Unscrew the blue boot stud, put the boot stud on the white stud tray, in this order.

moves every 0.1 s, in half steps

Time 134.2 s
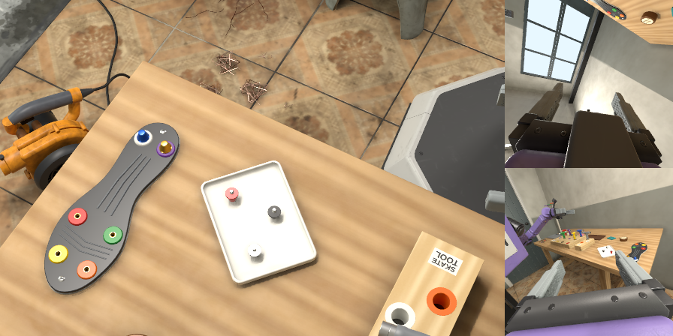C560 R493690479521507402402500479094e546666583 L547667355403507521480517403094e671706359

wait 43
L497500502499500498500
L479504511495500492500
L457508523486498483500
L428514539477498472500
L408522552469498463500
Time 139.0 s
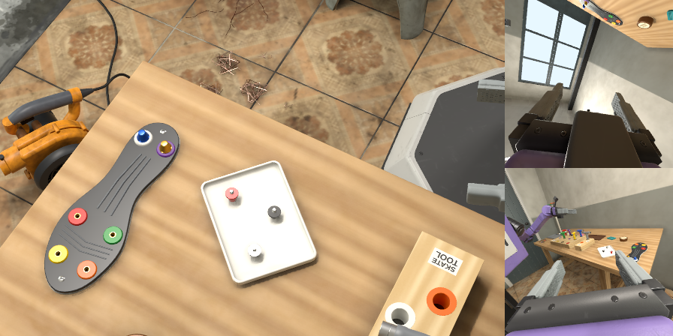C560 R493690479521507402402500479094e546666583 L541669358403517520482512402094e668698352

L396528560464502459500
L393534562461504458500
L394538561460506459500
L396542560458508461493
L399546558459510462500
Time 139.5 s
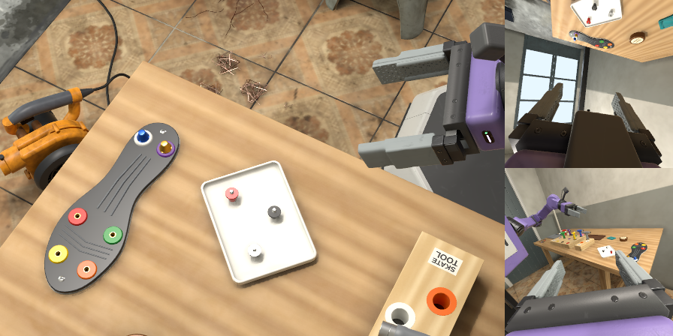C560 R493690479521507402402500479094e546666583 L518676371414550514479491403087e641669334

L399550558461512461487
L401556557463514462500
L403558556464516463485
L404562555467520467500
L407564555469520467485
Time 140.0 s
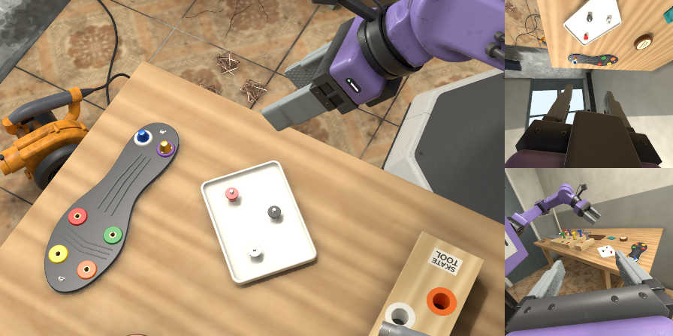C560 R493690479521507402402500479094e546666583 L497688383433574506463473411059e607648339

L409568554472522471500
L410572553473524472489
L413576549475526476500
L414580548477526479495
L416584547480528487500
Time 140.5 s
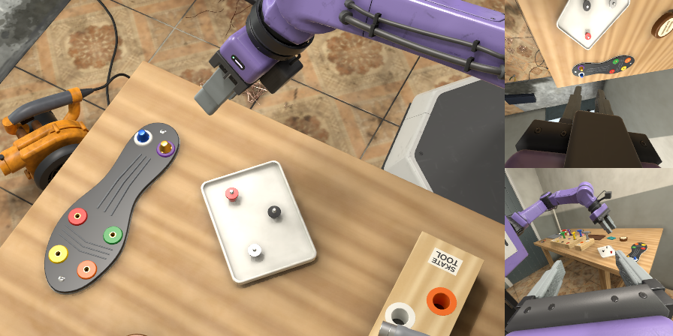C560 R493690479521507402402500479094e546666583 L477703394450587500442467426028e579646356

L421588547482528495500
L428584539484528501500
L438578533485526503500
L452566526488520503500
L466552517492516503500
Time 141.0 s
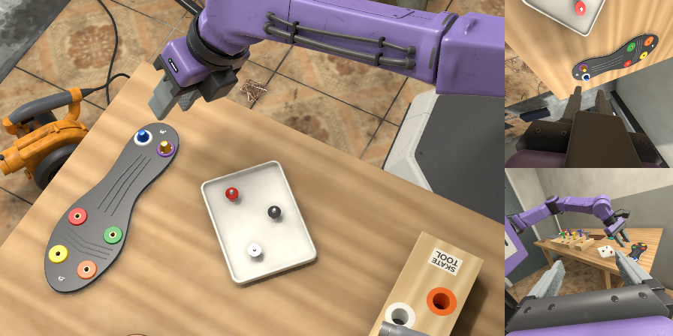C560 R493690479521507402402500479094e546666583 L462721402453588499428461443028e564656370

L480532510494510502500
hold
hold
hold
hold
hold
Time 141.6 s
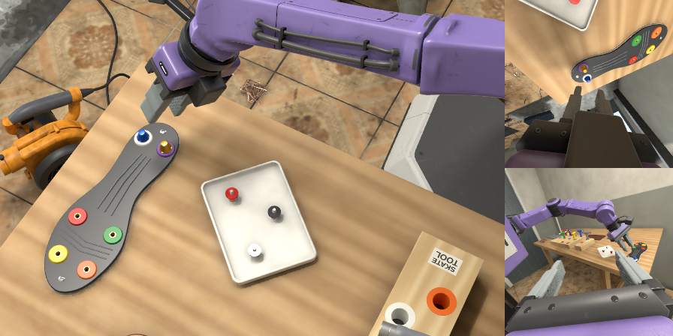C560 R493690479521507402402500479094e546666583 L460725404452588499426459447028e562659372

L499500498
L501498497
hold
hold
L500500500
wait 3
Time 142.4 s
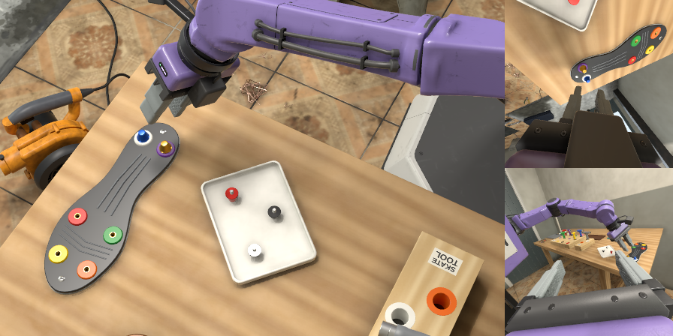C560 R493690479521507402402500479094e546666583 L460724403452588499426459447028e562659372

hold
hold
L494504499489522498500
L488508500475548495497
L482514502464574492500
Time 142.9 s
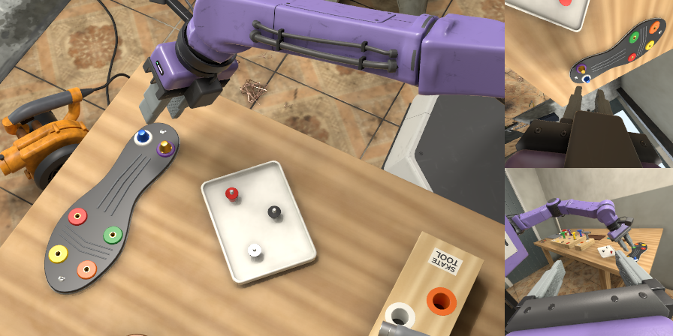C560 R493690479521507402402500479094e546666583 L459725403453588499420457458025e561659373

L478518502457588489500
L476522504455596489500
L478522502453600490500
L481524503456600490500
L482524502459600491497
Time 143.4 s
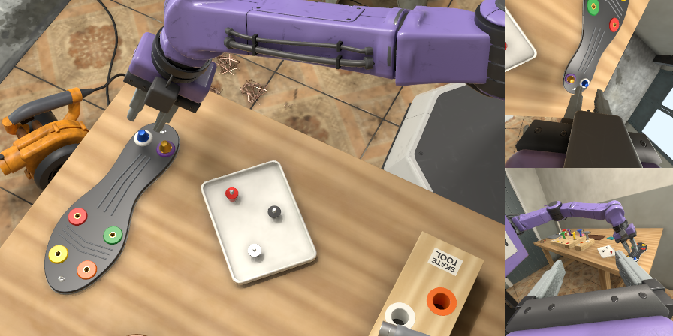C560 R493690479521507402402500479094e546666583 L454729404460592500413462532025e556665383

L485524503461596492500
L488522500464588492500
L493518500471574492500
L497516502480558494500
L498510501488536496500
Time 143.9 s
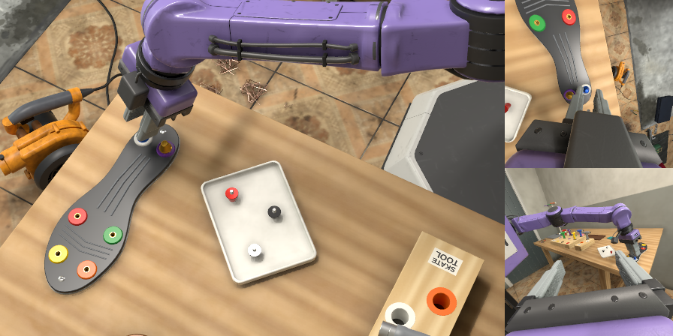C560 R493690479521507402402500479094e546666583 L452734404467594500448481583022e553672393

hold
hold
L500500500498500501500
hold
hold
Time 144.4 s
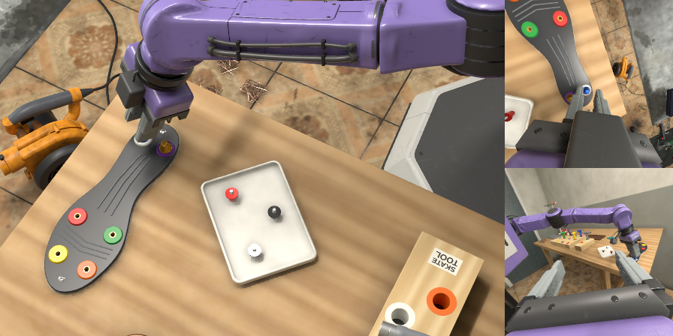C560 R493690479521507402402500479094e546666583 L452735404467594500454484588022e553673395

hold
hold
hold
hold
hold
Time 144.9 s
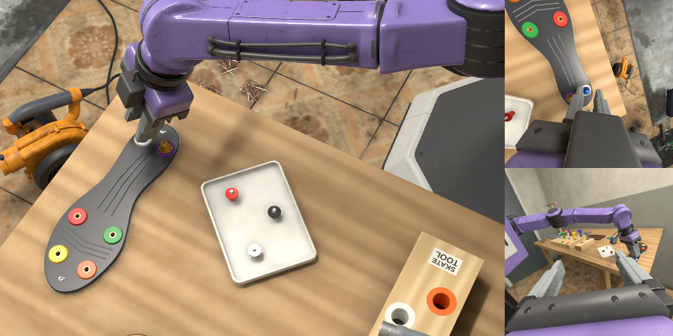C560 R493690479521507402402500479094e546666583 L452735404467594500454484588022e553673395

hold
hold
hold
hold
L500512500
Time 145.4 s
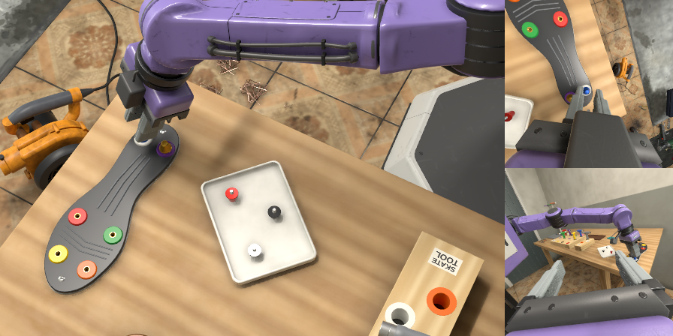C560 R493690479521507402402500479094e546666583 L452735404467594500454484588022e553673395

L500522500
L500528500
L499524498500500500478
L499516498
L500512500
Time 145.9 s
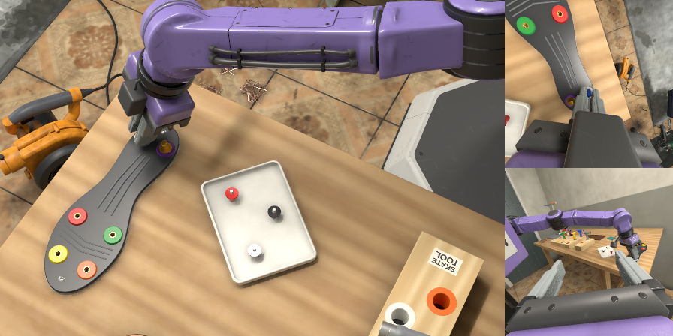C560 R493690479521507402402500479094e545665583 L452739404467594500454484588010e553676396

L500520500502494499500
L500528500504488500500
L500534500509480499500
L498538501513470499500
L498540501524438496500
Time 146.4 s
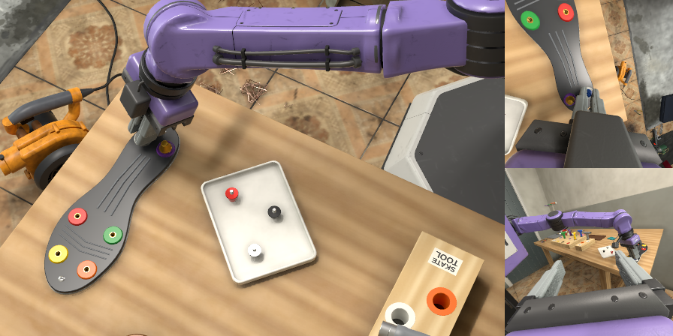C560 R494690480521507402402500479094e546665583 L452739404465594500446480582010e553677397

L498538501534406494500
L498538501543382496500
L498538501546374497500
L498536501547370498500
L498536501548370497500
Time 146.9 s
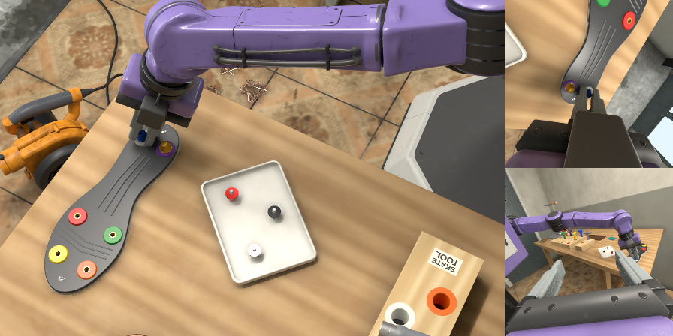C560 R494690480521507402402500479094e545666583 L452739404466594499407466512011e553677398

L498536501548370497500
L497534502548370497500
L496534500547370498500
L497532499547370498500
L497532499547370498500
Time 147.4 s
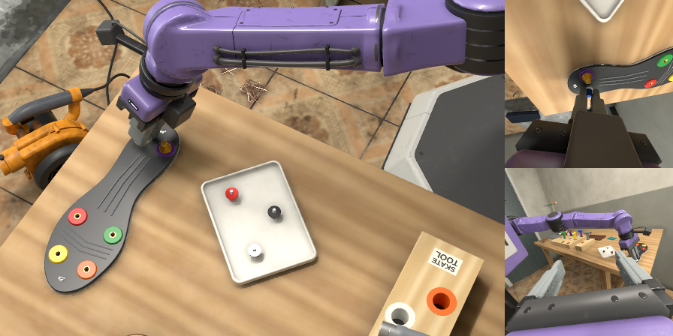C560 R494690480521507402402500479094e546666583 L452739404466594499442478421011e553678398

L497530499547370498500
L497528499546370497500
L497526499546370497500
L497526499547370498500
L497524499547370498500
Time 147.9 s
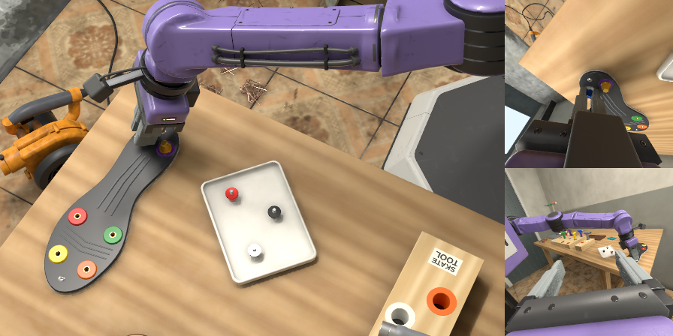C560 R494690480521507402402500479094e546666583 L452740404467594499533510406011e553678398

L497524499548372500500
L497522499548370497500
L497522499548370500500
L497522499548370500500
L497520499548370500500
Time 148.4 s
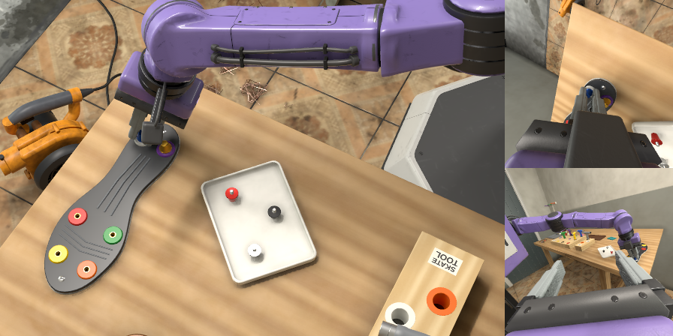C560 R494690480521507402402500479094e545665583 L452740404467594499592532479012e553677398

L497520499548370500500
L497520499547370498500
L497518499547370498500
L497518499547370498500
L499518498545376500500
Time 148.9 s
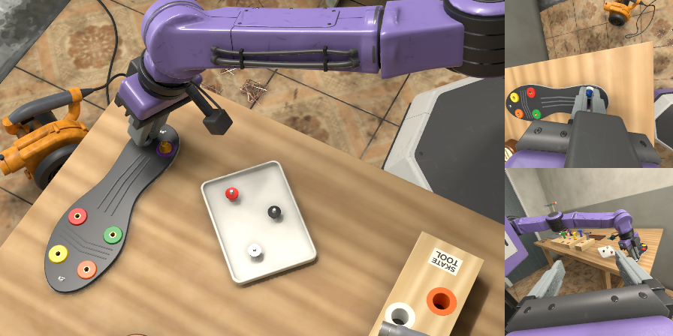C560 R493690480521507402402500479094e545665583 L452739404467594500565523572011e553678398

L499516498535398499500
L499516498526426500500
L499518498515458497500
hold
L500518500503494498500
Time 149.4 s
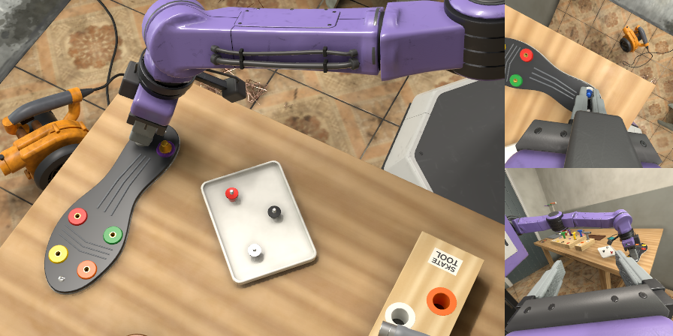C560 R493690480521507402402500479094e546666583 L452739404466594499520508598011e553677397

hold
hold
hold
hold
hold
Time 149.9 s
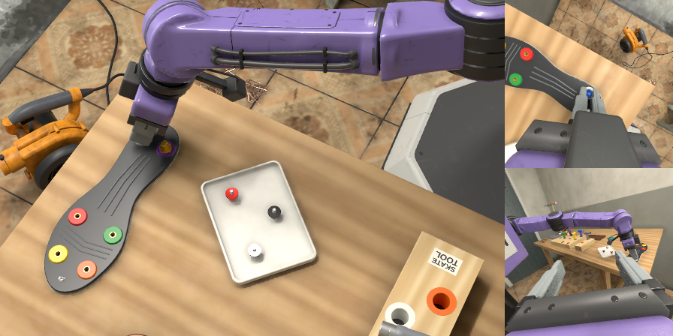C560 R493690480521507402402500479094e546666583 L452739404466594499519507598011e553677397

hold
hold
hold
hold
hold
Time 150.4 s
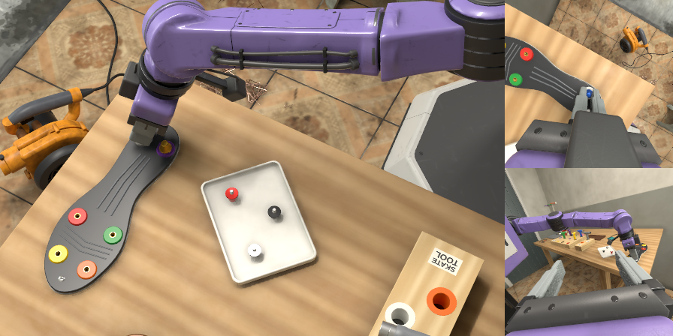C560 R493690480521507402402500479094e546666583 L452739404466594500519507598011e553677397

hold
hold
L500508500496516498510
L500498500489536498509
L499496498476572499500
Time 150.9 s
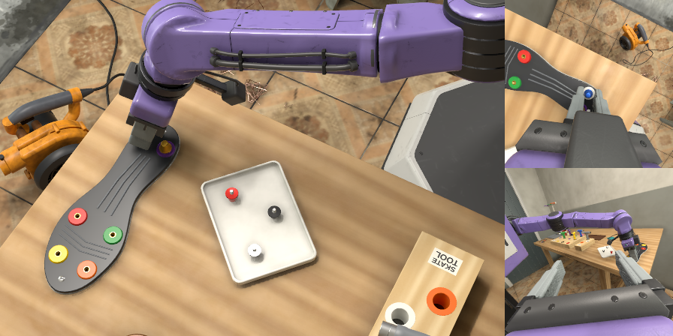C560 R493690479521507402402500479094e546666583 L452740404467594500527509596020e553677396

L500488500464602499500
L503494501458622501500
L500498500455630500500
L499502498455632500500
L499500498452632500500
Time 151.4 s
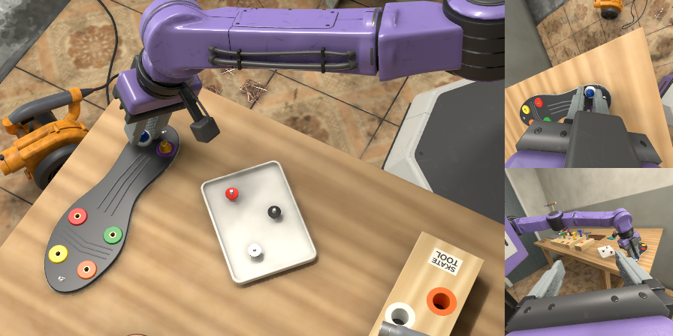C560 R493690479521507402402500479094e546666583 L452739404467594500588530537020e553677397

L500500500453632502500
L501498502453632502500
L500500500455632500500
L500500500452632500500
L499500498452632500500
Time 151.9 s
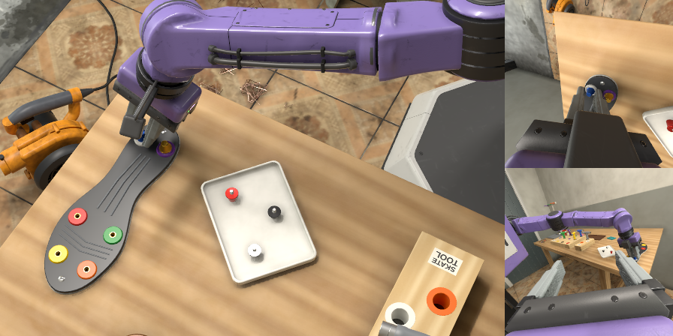C560 R493690479521507402402500479094e546665583 L452739404467594500575526439020e553677397

L500500500453632502500
L500500500455632500500
L502500499455632500500
L500500500454632499500
L500500500452632500500
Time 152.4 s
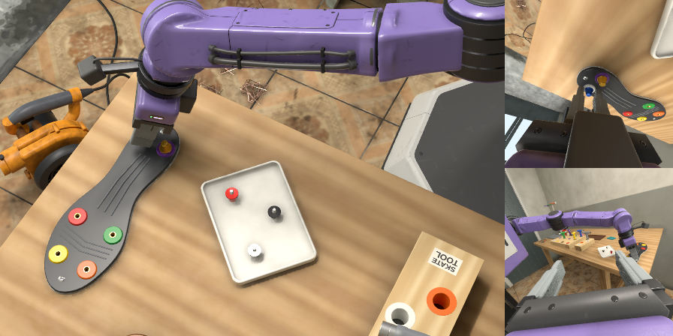C560 R493690479521507402402500479094e546666583 L452739404467594500488495401020e553676396

L500500500452632500500
L500500500455634500500
L501500497455634500500
L500500500455632500500
L500500500453632502500
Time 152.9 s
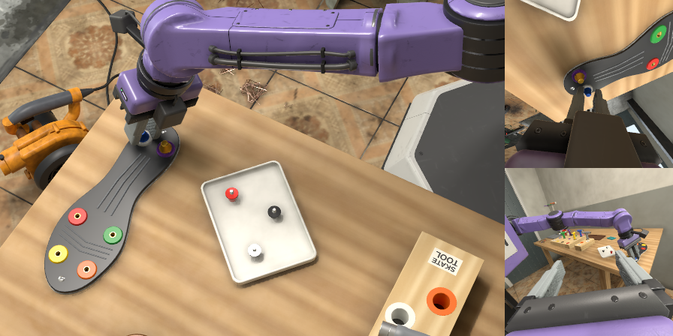C560 R493690479521507402402500479094e546666583 L452739404467594500413469462020e553676396

L500500500452632500500
L500502500454632499500
L500502500454632499500
L500504500454632499500
L502502499457626499480
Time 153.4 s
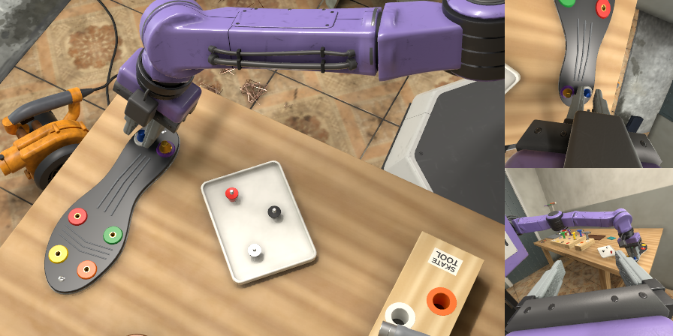C560 R493690479521507402402500479094e546666583 L452739404467594500425474560020e553677397

L502504499469588501500
L499504503
L501514502497510499500
L501524502503492501500
L501530502507480500500
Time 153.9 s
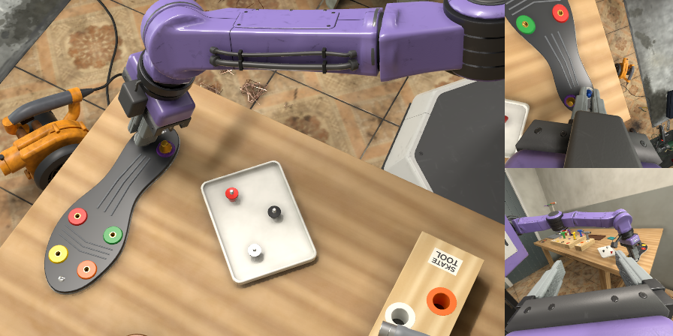C560 R493690480521507402402500479094e546665583 L452739404466594500453483586011e553677397

L501536502512468500500
L501536502524438496500
L501536502537406495500
L501536502546382497500
L499536503548372497500
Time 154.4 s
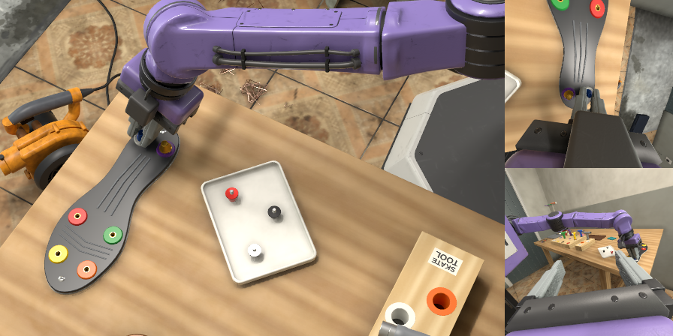C560 R494690480521507402402500479094e546666583 L452739404466594499419471550011e553678397

L498534501548370497500
L498534501550368496500
L498534501548368497500
L498534501548368500500
L497534499547370498500
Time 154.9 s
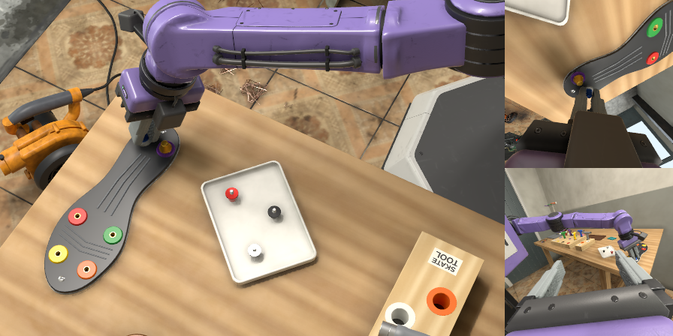C560 R494690480521507402402500479094e546666583 L452740404466594499417470452012e553678398

L497534499547370498500
L497534499548370497500
L497532499547370498500
L497532499547370498500
L497532499547368496500
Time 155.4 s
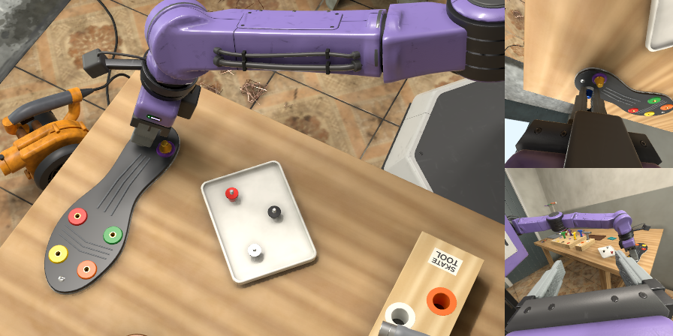C560 R494690480521507402402500479094e546666583 L452740404466594499494497400012e553678397

L497530499547368496500
L497530499548368497500
L497532499548370497500
L497532499549370499500
L497532499549368499500
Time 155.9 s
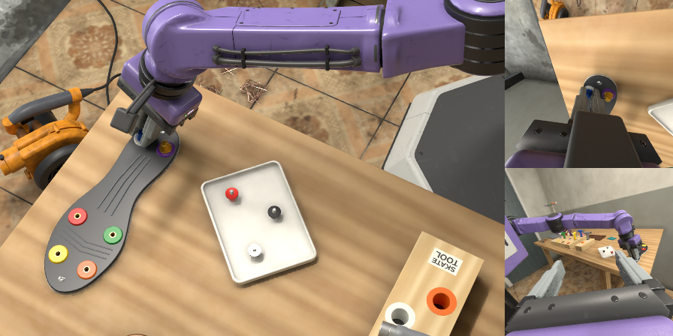C560 R494690480521507402402500479094e546665583 L452740404467594499577527442012e553679399

L497532499547368498500
L497532499547368498500
L497532499547370498500
L497532499548370500500
L497532499549370499500
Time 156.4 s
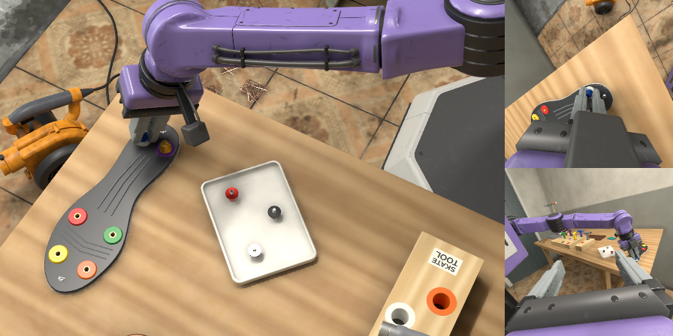C560 R494690480521507402402500479094e546665583 L452740404466594499587532538012e553679398

L499532498548368497500
L499532498547372498500
L499524498537396498500e499498498
L499516498527426497500
L499514498517458496500
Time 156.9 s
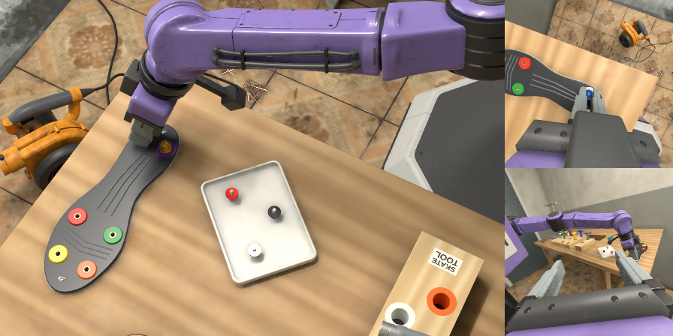C560 R494690480521507402402500479094e545665583 L452740404466594500528511595012e553677397

hold
hold
hold
hold
hold
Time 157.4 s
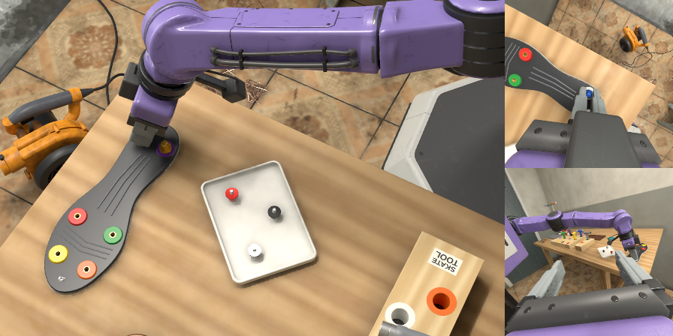C560 R493690480521507402402500479094e546665583 L452740404467594500520507598012e553677397

hold
hold
hold
hold
hold
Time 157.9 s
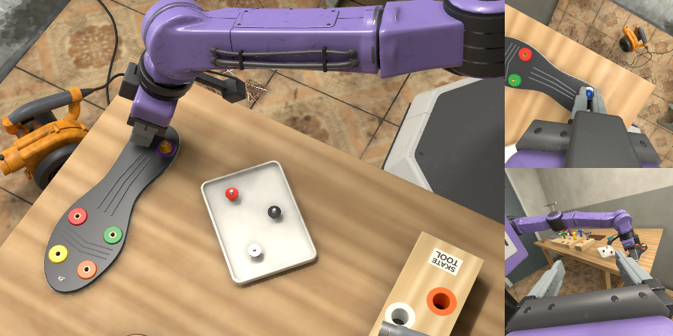C560 R493690480521507402402500479094e546665583 L452740404467594500520507598012e553677397

L500502500494514499510
L500494500487534499508
L499488498476570499500
L500488500467600500500
L503494501458622501500
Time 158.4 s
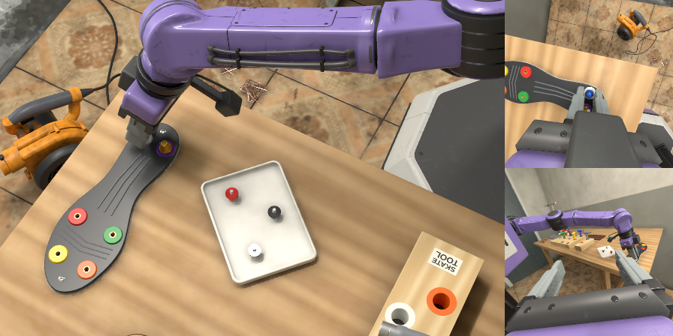C560 R493690479521507402402500479094e545665583 L452739404467595500551518584020e553676397

L501500502455630500500
L499502498453632502500
L499502498454632499500
L500500500453632502500
L500500500452632500500
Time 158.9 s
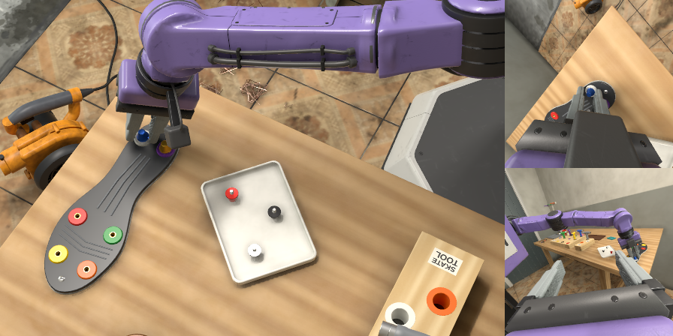C560 R493690479521507402402500479094e545665583 L452739404467595500594533496020e553676397

L500500500453632502500
L499500498454632499500
L500500500455632500500
L500500500455632500500
L500500500453632502500
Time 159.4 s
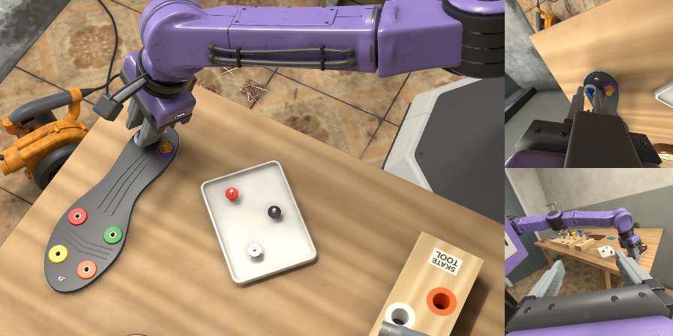C560 R493690479521507402402500479094e545665583 L452739404467594500545515412020e553676396

L500500500452632500500
L500500500452632500500
L500500500454632499500
L500500500455634500500
L502500499455634500500
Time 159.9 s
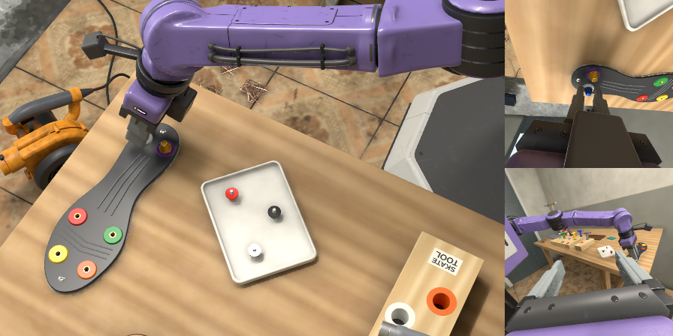C560 R493690479521507402402500479094e545665583 L452739404467594499451482415020e553676397

L502500499455632500500
L501500497455632500500
L500502500454632499500
L500502500452632500500
L500502500453632502500
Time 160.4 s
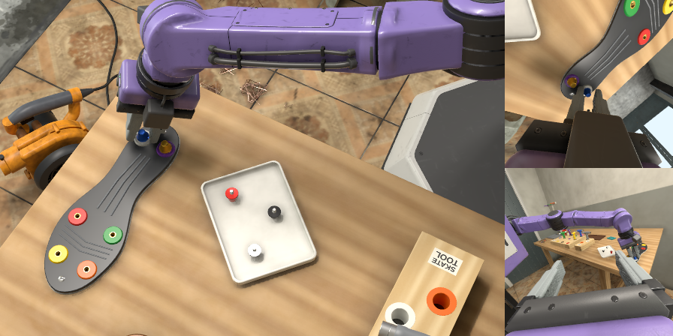C560 R493690479521507402402500479094e545665583 L452739404467594500406467502020e553676396

L500500500453632502500
L500502500455632500500
L501502502457626499480
L501504502468588499500
L499506503
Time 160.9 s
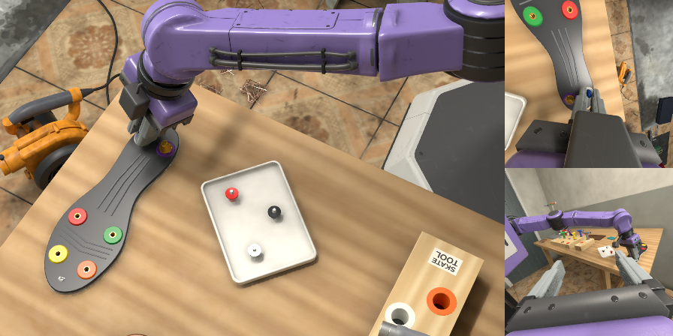C560 R493690479521507402402500479094e545665583 L452739404467594500449482584011e553676396

L501516502500498500500
L500526500512468500500
L500528500526430500500
L500528500537400498500
L499528503546380497500
